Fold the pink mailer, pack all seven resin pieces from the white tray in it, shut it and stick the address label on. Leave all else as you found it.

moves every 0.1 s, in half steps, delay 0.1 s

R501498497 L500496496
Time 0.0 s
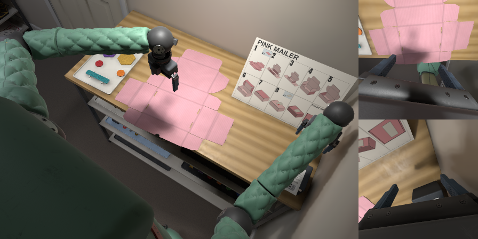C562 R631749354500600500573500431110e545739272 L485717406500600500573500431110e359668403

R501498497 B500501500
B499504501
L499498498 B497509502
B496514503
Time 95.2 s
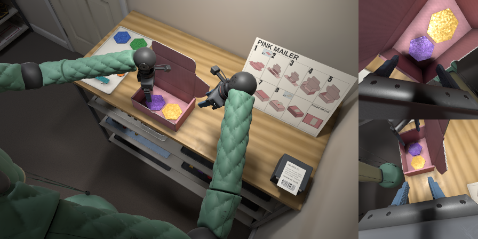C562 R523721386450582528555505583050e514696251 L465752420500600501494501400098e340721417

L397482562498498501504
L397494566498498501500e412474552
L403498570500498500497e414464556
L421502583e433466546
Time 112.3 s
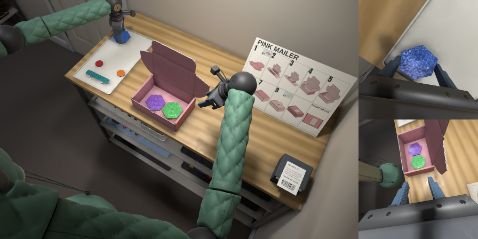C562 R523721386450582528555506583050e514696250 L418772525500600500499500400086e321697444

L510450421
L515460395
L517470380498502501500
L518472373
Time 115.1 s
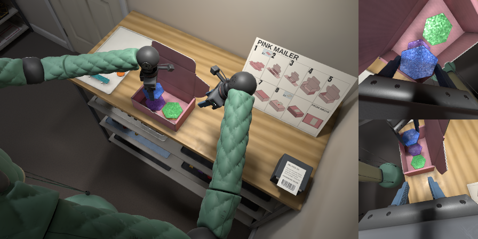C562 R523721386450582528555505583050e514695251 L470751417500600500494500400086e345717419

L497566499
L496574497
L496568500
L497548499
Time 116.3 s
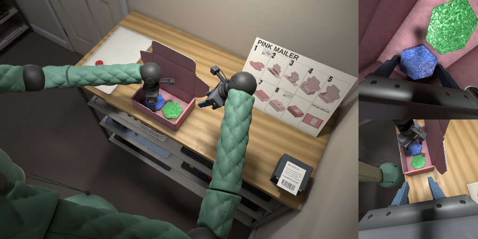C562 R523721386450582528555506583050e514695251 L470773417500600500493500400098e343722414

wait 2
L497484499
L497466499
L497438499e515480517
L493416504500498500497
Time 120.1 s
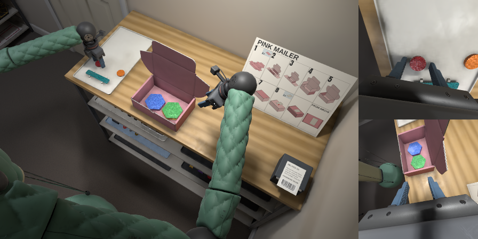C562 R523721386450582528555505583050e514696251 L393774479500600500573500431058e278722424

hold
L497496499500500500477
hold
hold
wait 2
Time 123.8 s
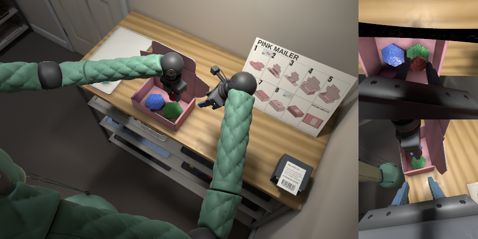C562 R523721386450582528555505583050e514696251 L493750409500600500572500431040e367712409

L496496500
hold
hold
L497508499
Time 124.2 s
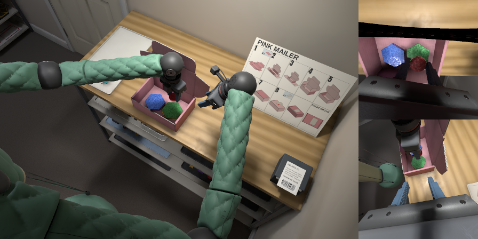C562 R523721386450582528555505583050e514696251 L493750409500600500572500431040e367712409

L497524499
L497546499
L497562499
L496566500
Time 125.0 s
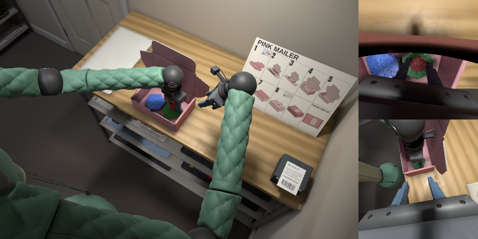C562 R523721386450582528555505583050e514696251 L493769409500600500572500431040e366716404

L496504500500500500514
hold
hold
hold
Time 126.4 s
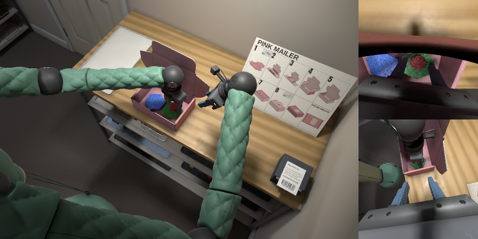C562 R523721386450582528555505583050e514696251 L493767409500600500572500431054e365716405

L463412516500514500500
L434432530500524500504
L404456545500536500500
L383476553500544500500e408494567
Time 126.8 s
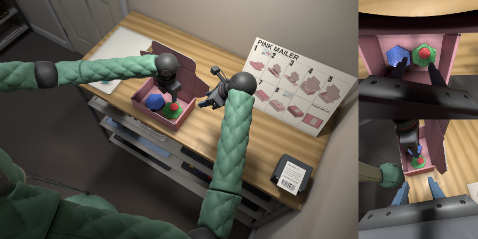C562 R523721386450582528555505583050e514696251 L486751412500600500565500424054e359714413

L373488558499548503500e397488571
L378490555499546503500
L380492559498546501500
L381494563498548501500
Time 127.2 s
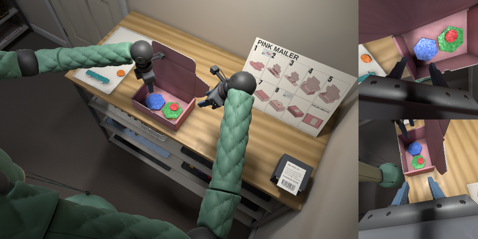C562 R523721386450582528555505583050e514696251 L461748424500600500537500407058e336712428

L384500568500548500503
L392506575500548500500
L404516587499546503500
L422526596499546503496
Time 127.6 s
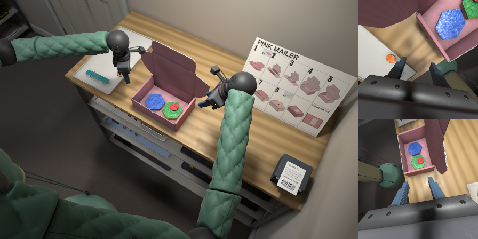C562 R523721386450582528555505583050e514696251 L438748439501600500502500400061e311708438

L444538594500546500500
L459546589500542500500
L474542562500532500500
L486532531500520500500
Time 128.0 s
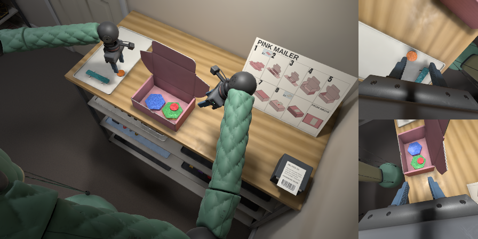C562 R523721386450582528555505583050e514696251 L425756459500600500470500405057e299701443

L494516510502510499500
hold
hold
L496498500
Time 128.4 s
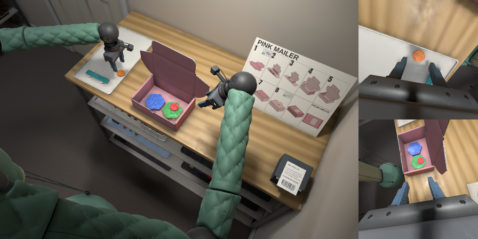C562 R523721386450582528555505583050e514696251 L424761463500600500460500408057e298701444

hold
hold
hold
L497498499
hold
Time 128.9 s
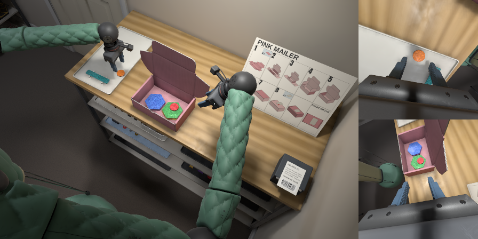C562 R523721386450582528555506583050e514696251 L423761463500600500461500408057e297701444

L497498499
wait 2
L496508497
L496522497
L494538496e515508495
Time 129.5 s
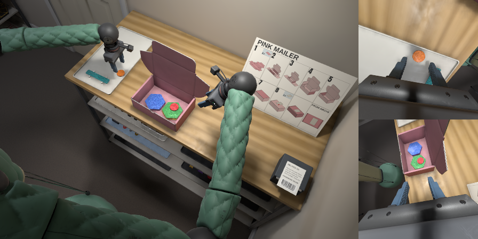C562 R523721386450582528555506583050e514696251 L423762463500600500461500408057e298701443

L494546496
L495544498
L496536497
L497522499
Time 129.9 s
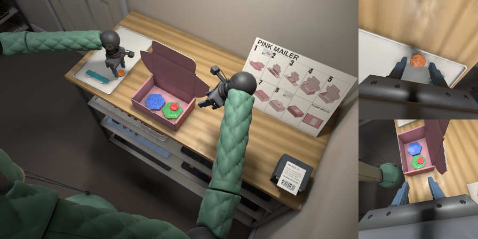C562 R523721386450582528555506583050e514696251 L423772462500600500461500408057e298704442

L497510499
L499502498
hold
L497498499500500500477
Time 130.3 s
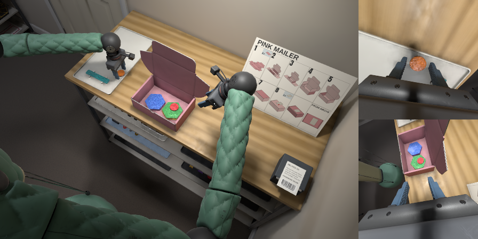C562 R523721386450582528555505583050e514696251 L423775462500600500461500408057e298705441

hold
hold
hold
hold
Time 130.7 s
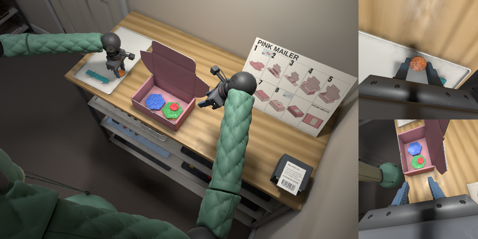C562 R523721386450582528555506583050e514696251 L423775462500600500461500408041e298705441

hold
L497496499500500500492
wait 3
L499484498
L500468496
L504448485499490498500
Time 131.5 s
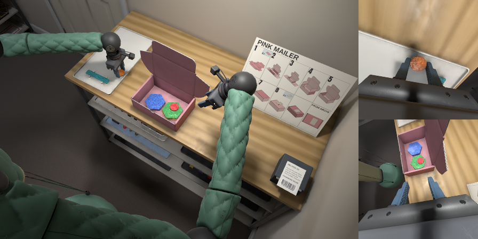C562 R523721386450582528555506583050e514696251 L423773462500600500461500408040e298705441

L509432469500478500500
L521420443500466500500
L531418422500454500500
L545426414500444500500
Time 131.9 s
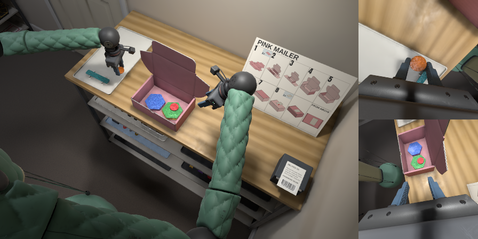C562 R523721386450582528555505583050e514696251 L428757451500600500483500401040e301705441

L556440415498440501500
L575460421498442501500
L588480430500442500500
L601492437500442500500e618524454
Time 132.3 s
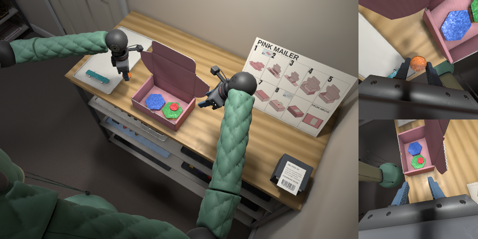C562 R524721386450582528555506583050e514696251 L443748434500600500527500404040e318712433

L606498444500442500500e622518449
L606502453502444499500e622512445
L601506460502448499500e615508444
L576506474501460497500
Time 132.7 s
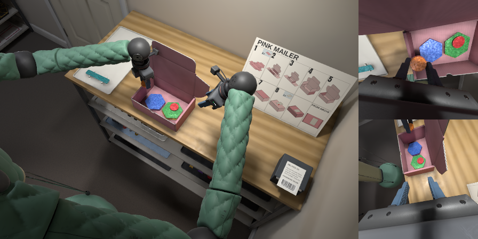C562 R523721386450582528555506583050e514696251 L464749425499600499560500420040e336715425

L548502485501476497500
L522500494501488497500
hold
hold
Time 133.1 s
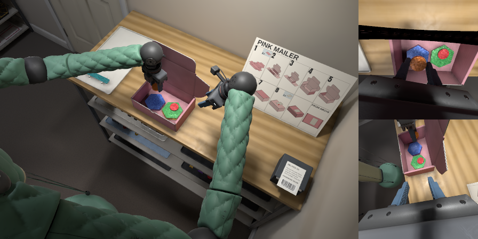C562 R523721386450582528555505583050e514696251 L473750422500600500572500431040e347716419

L497496499500500500500
L499498498
L499510498
L497524499
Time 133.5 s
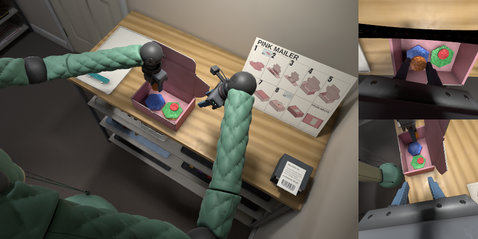C562 R523721386450582528555505583050e514696251 L473751422500600500572500431040e348716418

L496546500
L496562500
L496566500
L497558499
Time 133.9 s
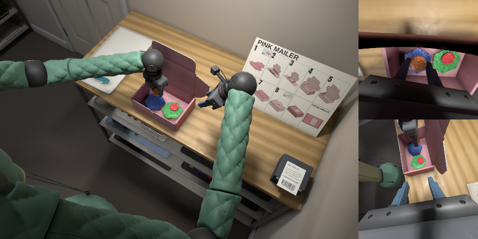C562 R523721386450582528555505583050e514696251 L473763422500600500572500431040e347719415

L497546499
L497530499
L497512499
L496504500500500500514
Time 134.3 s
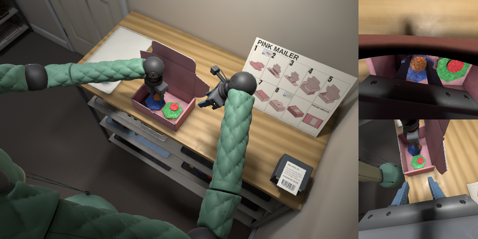C562 R523721386450582528555505583050e514696251 L473770422500600500572500431040e346721414

hold
hold
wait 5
L496496497
hold
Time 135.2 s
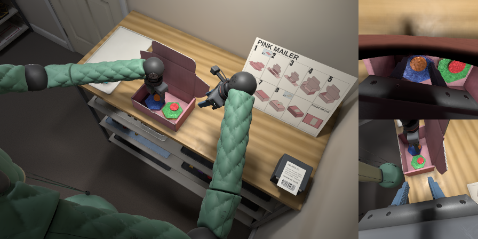C562 R523721386450582528555505583050e514696251 L473771422500600500572500431054e346721413

L497496499
hold
hold
L497482499
L497466499e515484508
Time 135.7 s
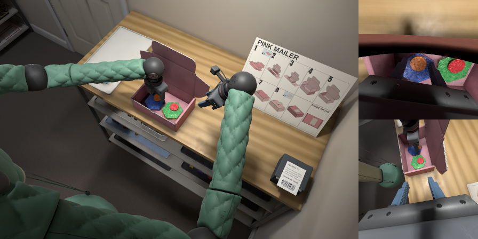C562 R523721386450582528555506583050e514696251 L473771422500600500572500431054e346721413

L496438500e515476517
L487418502500504500500
L468414507500514500500
L443424515500524500503
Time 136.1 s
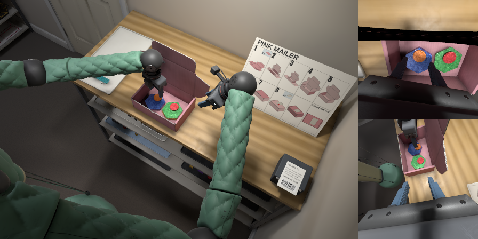C562 R523721386450582528555506583050e514696251 L471757422500600500570500429054e346718417

L412446525500536500500
L390468534500546500497
L382488542498552501500
L378494551498554501494
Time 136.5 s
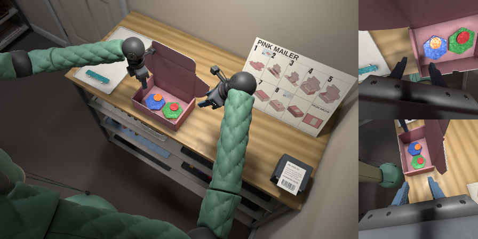C562 R523721386450582528555505583050e514696251 L453747428501600501548500412051e330715427

L381502554498554501500e395468549
L382508555499554503500
L384514554501552502500
L384518554500552500497
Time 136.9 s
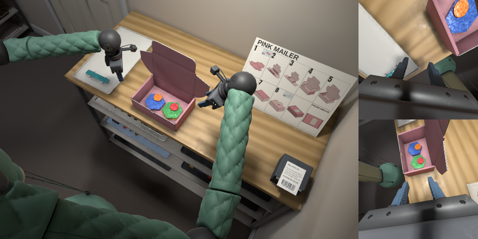C562 R523721386450582528555505583050e514696251 L429749440500600500510500401050e305709437

L381520554498554501500
L385522552498552501500
L396530547500550500500
L413536540500546500500
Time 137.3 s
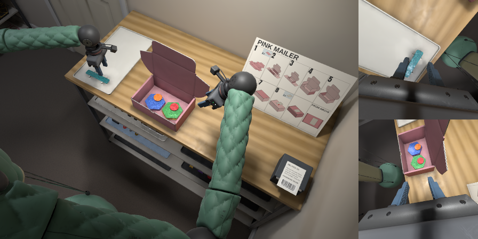C562 R523721386450582528555505583050e514696251 L405753451500600500472500404047e281702442

L443532525500536500500
L470526512500524500503
L488514503500512500500
L496502500500504500497
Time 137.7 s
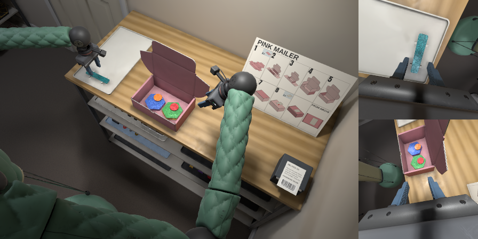C562 R523721386450582528555505583050e514696251 L394761456500600500450500413050e268698442

L497498499500500500500
hold
hold
hold
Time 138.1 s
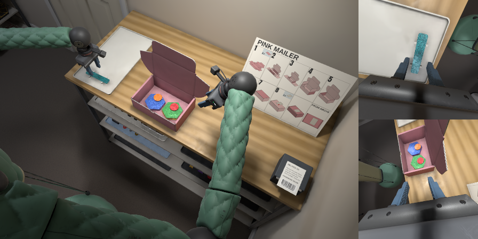C562 R523721386450582528555506583050e514696251 L394761456500600500450500413045e268698442

hold
L497506499
L497516499
L495532498
L495542498
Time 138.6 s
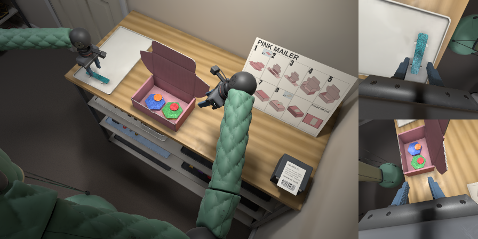C562 R523721386450582528555506583050e514696251 L394763456500600500450500413045e268699442

L496542497
L496536497
L497524499
L497512499
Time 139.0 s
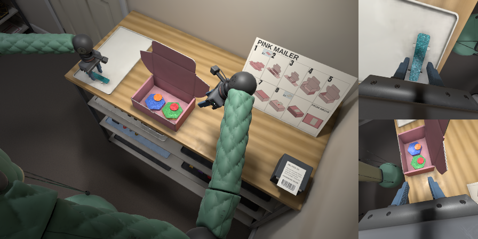C562 R523721386450582528555505583050e514696251 L394772456500600500450500413045e269702439

hold
hold
L496498500500500500475
hold
L497498499
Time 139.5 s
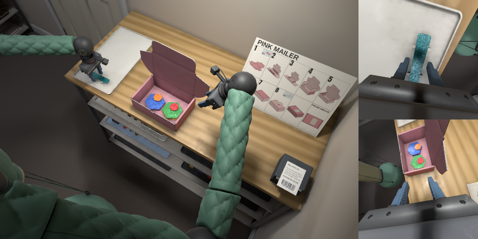C562 R523721386450582528555505583050e514696251 L394773456500600500450500413045e269702439

hold
hold
hold
L497498499500500500492
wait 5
L497500499
hold
hold
L497488499
L501472497
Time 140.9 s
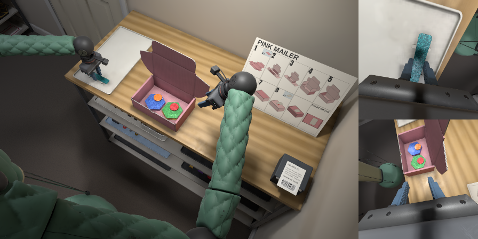C562 R523721386450582528555505583050e514696251 L394773456500600500450500413027e269702439

L518454491
L539444479e544492516
L566440467500502500500
L586442458
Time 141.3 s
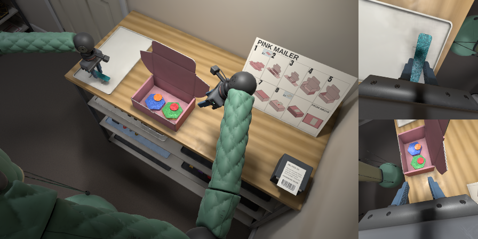C562 R523721386450582528555505583050e514696251 L398765454500600500450500413027e272701441

L599442452500502500500
L599446452500502500500
L599452452
L602458450501502497500
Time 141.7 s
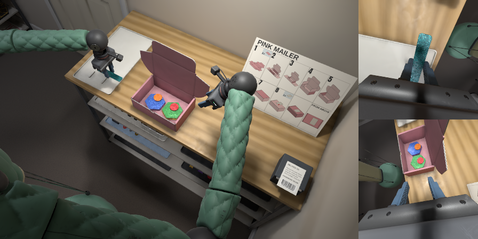C562 R524721386450582528555506583050e514696251 L418754444499600500449499414027e291702443

L603470447
L606482444500502500500
L606490439500504500500
L603496434
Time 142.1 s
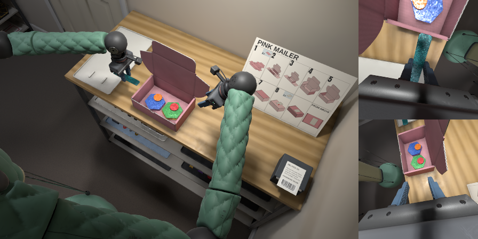C562 R523721386450582528555506583050e514696251 L441748433500600500447500415027e315703441

L597500430e613500467
L595502425501502497500
L586504425
L577506429500502500500
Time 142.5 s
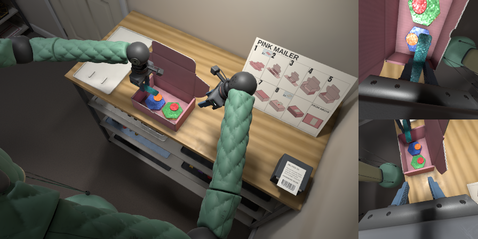C562 R524721386450582528555506583050e514696251 L463748419500600500446500416027e337703435

L557502448500502500500
L536500465
L516498483
hold
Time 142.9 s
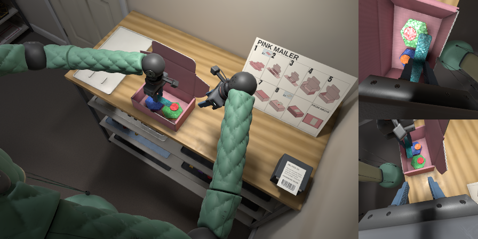C562 R524721386450582528555506583050e514696251 L476750407499600500445500417027e351704427

hold
hold
L496510497
L498524496
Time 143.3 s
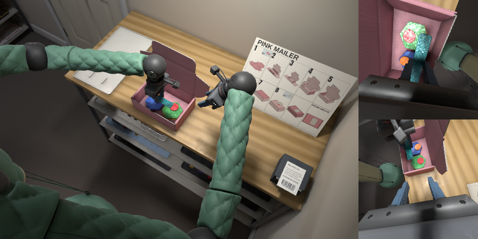C562 R523721386450582528555505583050e514696251 L477750406500600500445500417027e352704427

L496546497
L497560499
L496566500
L497558499
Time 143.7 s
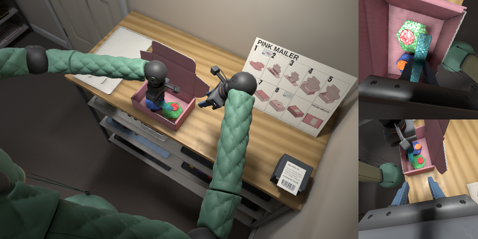C562 R524721386450582528555506583050e514696251 L477759406499600500445500417027e351707425

L497544499
L497528499
L498514501
L497506499499502498514
